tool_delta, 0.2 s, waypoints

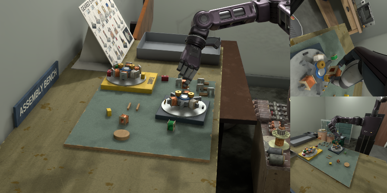R 144 617 1416, -35 94 1, -2 0 -100, 10, tips 13 23 104, 13 54 105, 6 38 53, -9 35 47, -18 35 43. Base. Camera 734, 1 43 90, 100 -3 0

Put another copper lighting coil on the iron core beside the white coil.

R547490478492500480490t501515496i502485495m500499501r500500500l500500500 B500500500
